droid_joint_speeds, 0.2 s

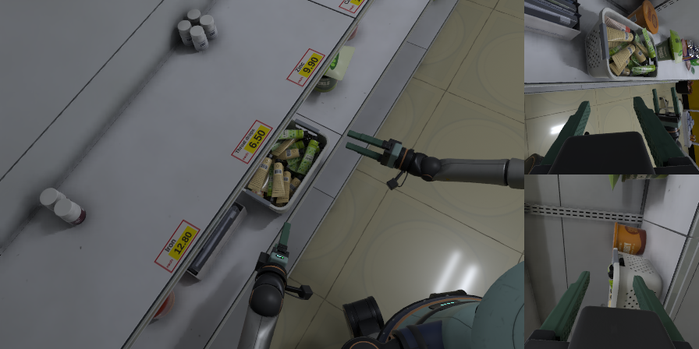R joints 84 15 -120 71 -77 -31 -96, 631 78 113, 62 79 0, -1 0 -100, 60. L joints 60 118 -60 141 -89 32 -95, 376 333 183, 72 -26 -64, 47 -49 73, 60. Torso joints 151. Camera 69 323 1237, 42 2 -91, -20 -97 -11

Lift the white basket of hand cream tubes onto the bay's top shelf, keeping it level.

[0.08, 0.02, 0.00, 0.07, 0.08, 0.03, -0.04, 0.25, 0.02, 0.01, 0.12, -0.02, 0.15, 0.09, -0.05, 0.25, -0.078]
